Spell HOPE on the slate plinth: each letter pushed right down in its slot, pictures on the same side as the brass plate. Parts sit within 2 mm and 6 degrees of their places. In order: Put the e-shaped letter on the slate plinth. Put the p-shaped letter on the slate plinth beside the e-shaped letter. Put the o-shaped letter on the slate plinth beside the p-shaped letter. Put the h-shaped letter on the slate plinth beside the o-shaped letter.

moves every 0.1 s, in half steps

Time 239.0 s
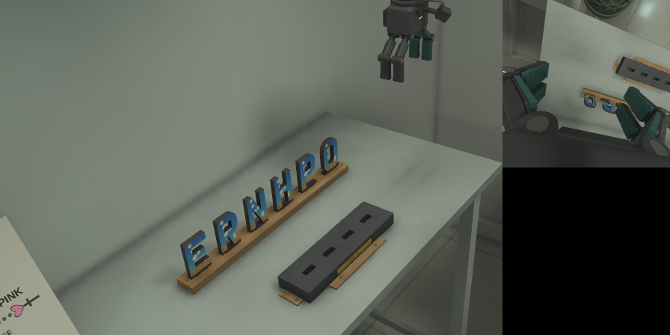C533 R562639547501600500436500423112e675544560

hold
B500500504
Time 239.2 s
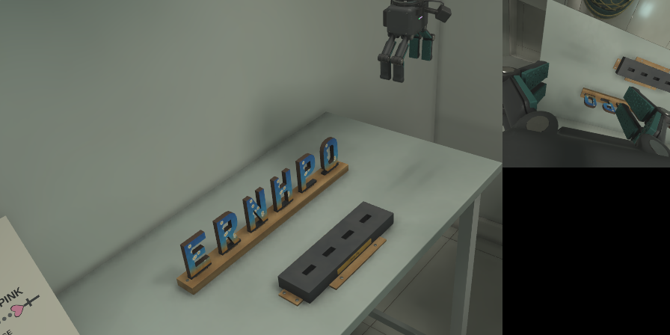C533 R562639547501600500436500423112e675544560

B500500516
R499500499 B500500531
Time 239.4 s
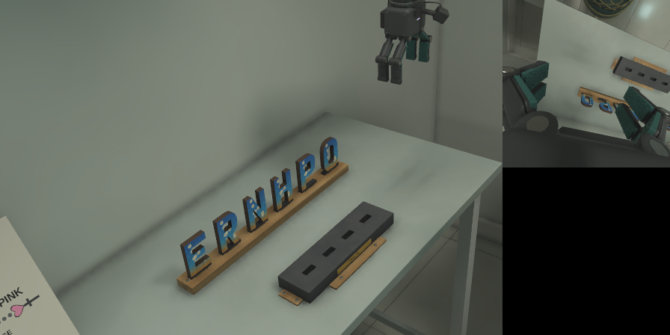C533 R559639544500600500438500421112e673544560

R496500496 B500500545
R496500496 B500500557
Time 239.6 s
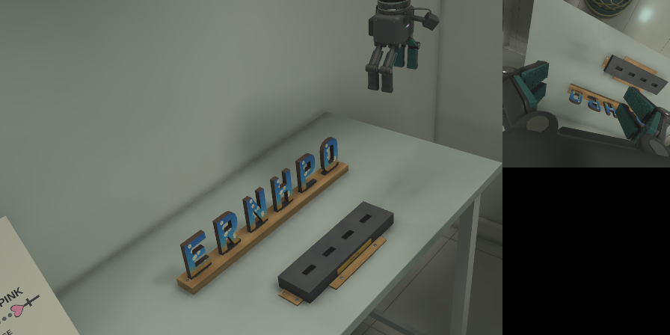C533 R551639534501600500444500417112e665544559

B500500566
R497500497 B500500571
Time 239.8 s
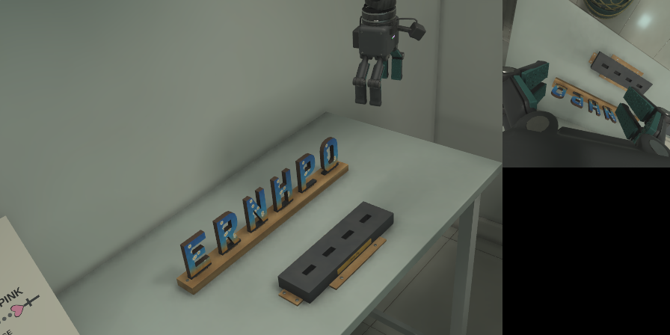C533 R541639521501600500453500412112e653544557

B500500572
B500500570
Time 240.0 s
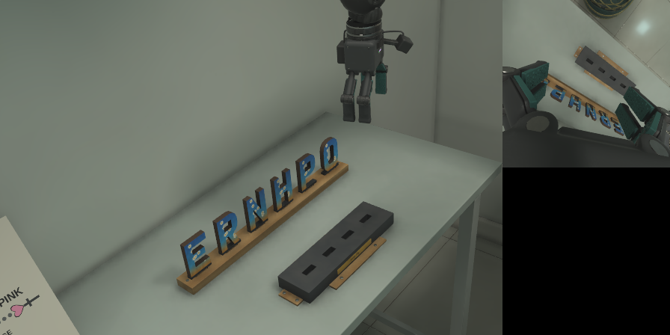C533 R532639505501600500463500407112e639544554

B500500564
B500500554
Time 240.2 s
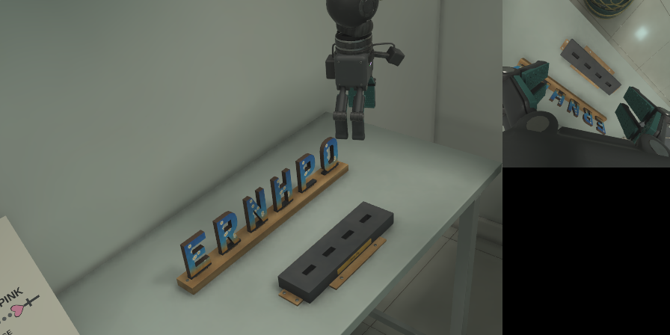C533 R527639492501600500472501404112e628544549

R501498501 B500500541
R503498503 B500500527
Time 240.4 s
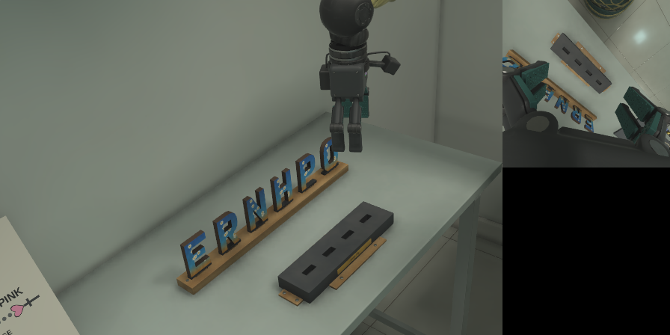C533 R524639483501600500477501403112e621544546

hold
R503500503
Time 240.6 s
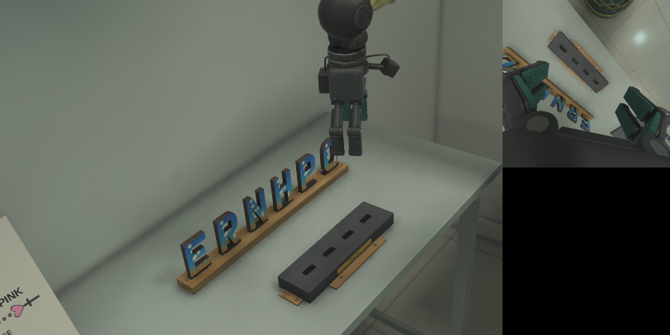C533 R523639482501600500478501402112e619544545

hold
hold
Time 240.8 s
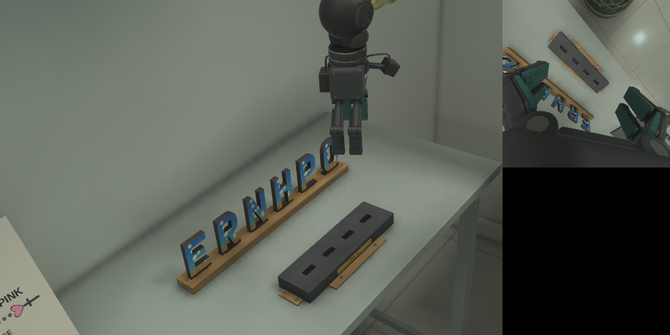C533 R524639482501600500478500402112e619544545

hold
R482508497500514500460
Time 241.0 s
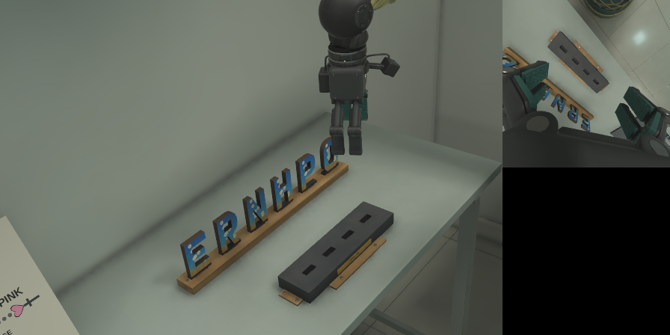C533 R523639482501600500477500403112e619544545

R460518498500530500460
R438528496500544500460
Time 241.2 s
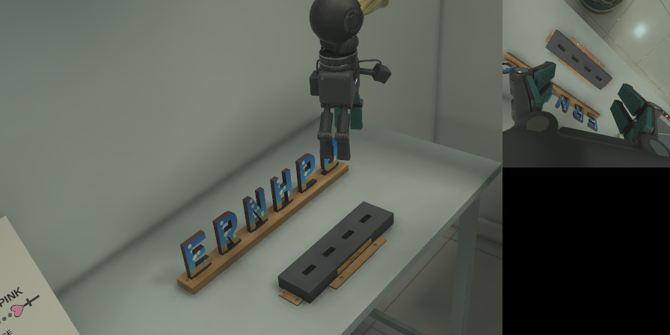C533 R518641482501600500464500407086e616543541

R425534494500554500460e445506444
R421536495500558500466e440512441
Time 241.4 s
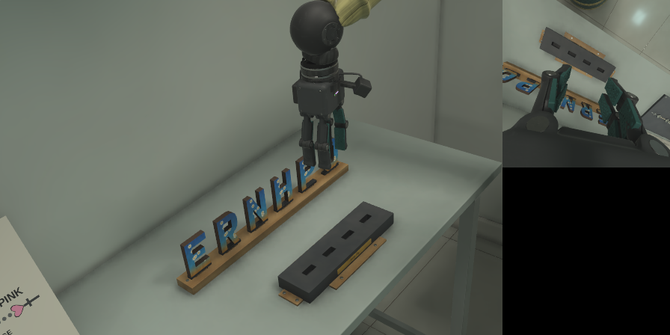C533 R510645481501600500445501417055e610544535

R419536497501558501500e440514438
R419536497501558501500
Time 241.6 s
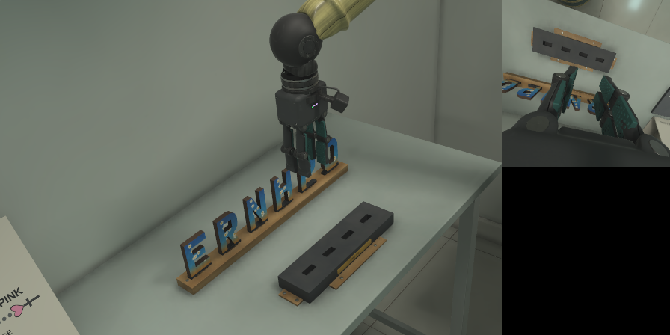C533 R501649481501600500428501430040e604546529

R420536494500560503500
R420536494500560503500
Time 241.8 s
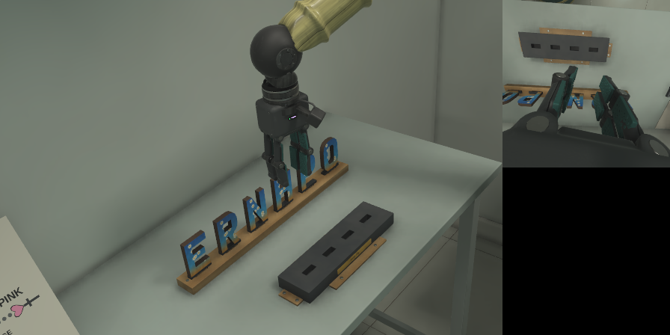C533 R492653480501600500415501448040e597548522

R421536495501558501500e440534441
R419536497501558501500
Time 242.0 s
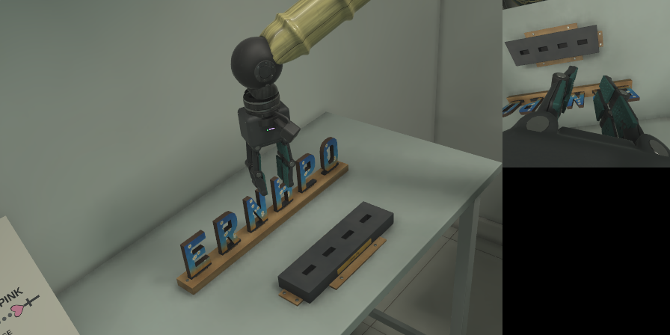C533 R484657480501600500405501467040e591552515

R419538497500560503500
R419536497500560503500
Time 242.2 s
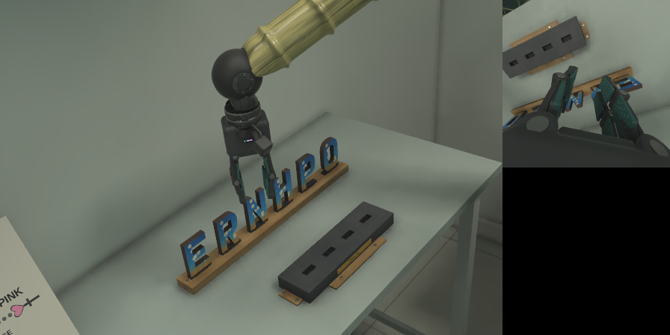C533 R475661479501600500401501489040e584556509

R421536495501558501500
R419536497501558501500e440558457
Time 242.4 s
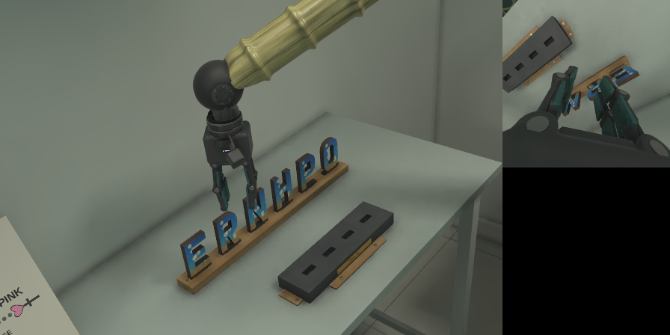C533 R467665479501600500401501511040e578562503

R419538497500560503500
R421538498500560503500
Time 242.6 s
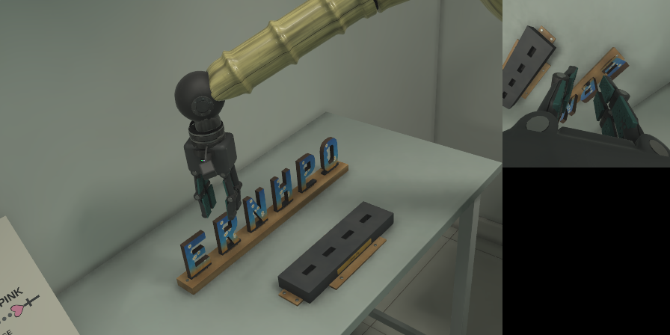C533 R458669478501600500405501533040e571569499

R424540495500558503500
R429550496500556503500
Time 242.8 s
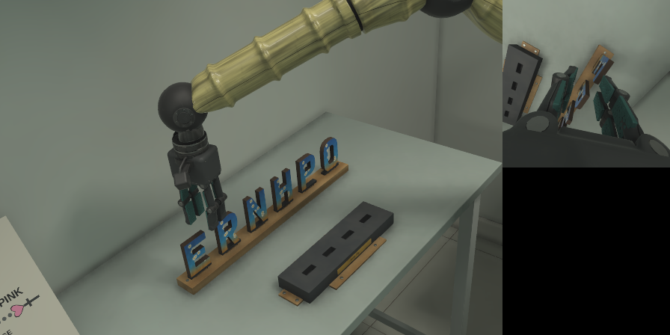C533 R450673478501600500415501552040e565577494

R442564498500550500500
R465576499500530500500
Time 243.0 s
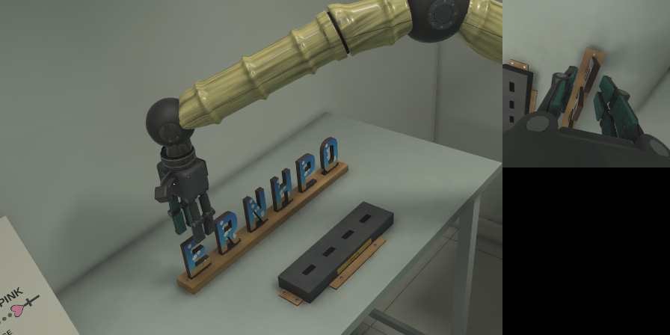C533 R444680477501600500424501565040e559586491

R486582499
R499568501e487528506
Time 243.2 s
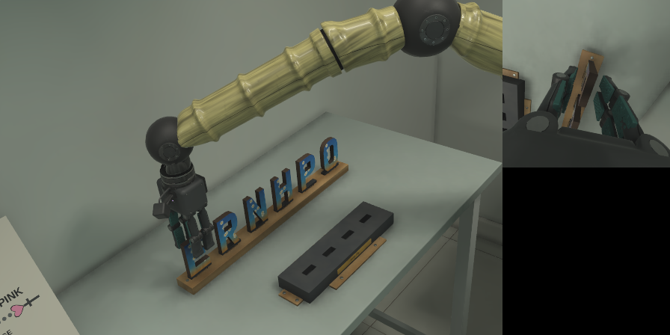C533 R443689477501600500425501567040e556592490

R501550501500500503500
R501528501
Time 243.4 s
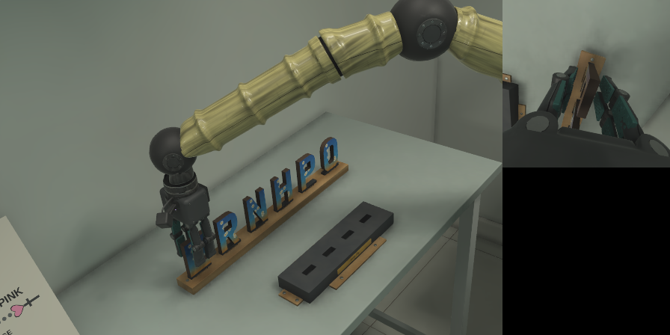C533 R443694477501600500426501567040e555594490

hold
hold
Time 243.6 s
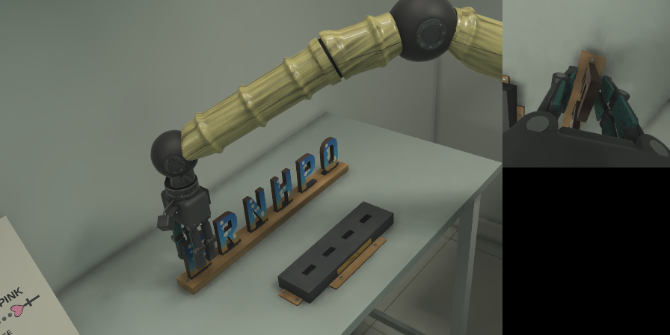C533 R443694477500600500425500567040e555594490

R500498500
R500500500500500500460
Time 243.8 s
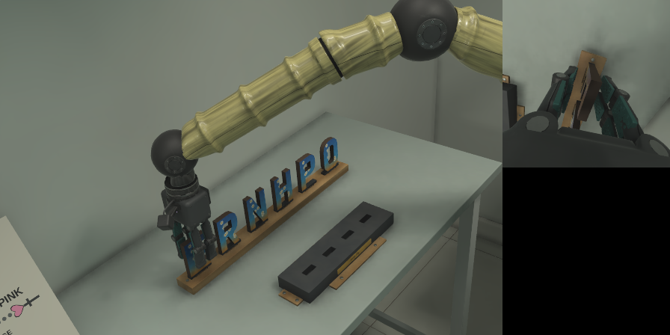C533 R443694477500600500425500567040e555594490

hold
hold
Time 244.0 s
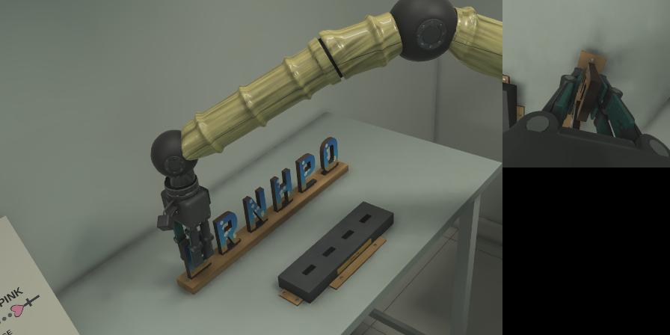C533 R443694477500600500425500567013e555594490

hold
hold
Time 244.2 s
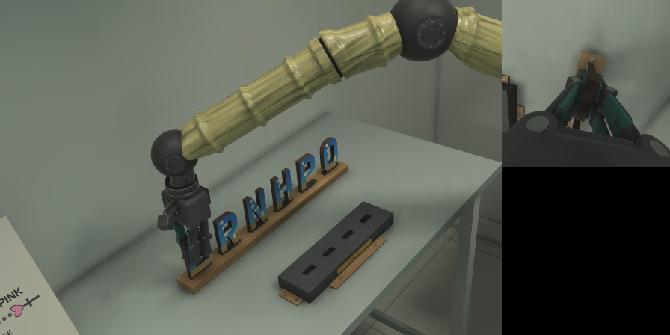C533 R443694477500600500425500567011e555594490

hold
R500496500
R499478501
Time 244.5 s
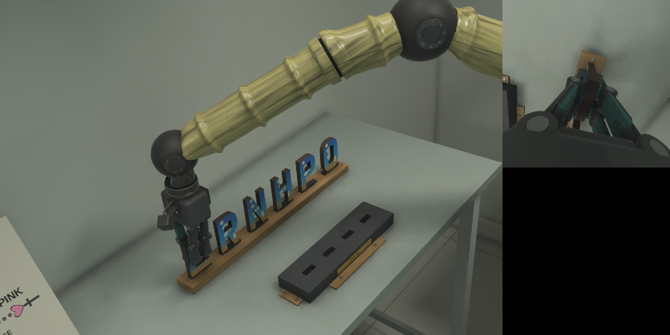C533 R443694477500600500425500567011e555594490

R499454501
R503428497
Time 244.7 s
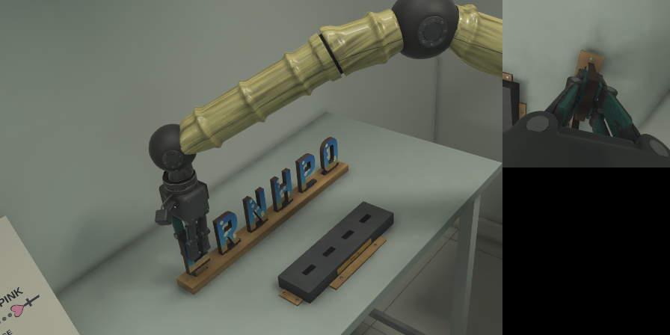C533 R443690478500600500425500567011e556592490

R512418492
R524434482
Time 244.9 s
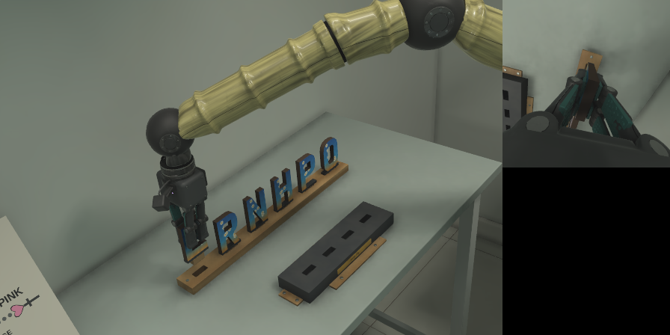C533 R444681477500600500425500567011e558588490

R541462477
R563484492e542432503
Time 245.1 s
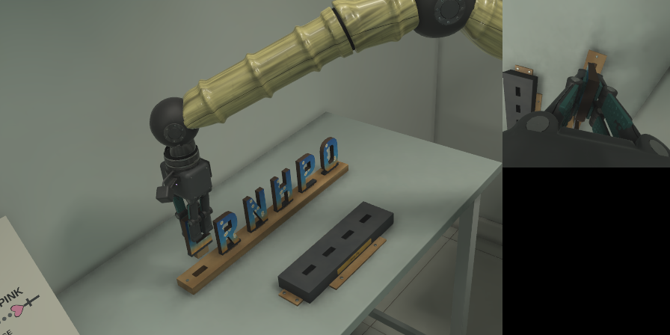C533 R448676474500600500426500567011e562582488

R584494511e554420516
R600496529e562416525
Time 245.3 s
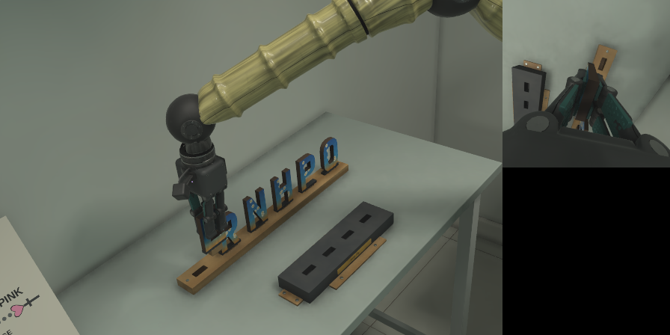C533 R457676476500600500426500567011e568573490

R605498538e566420527
R607500542e566426530
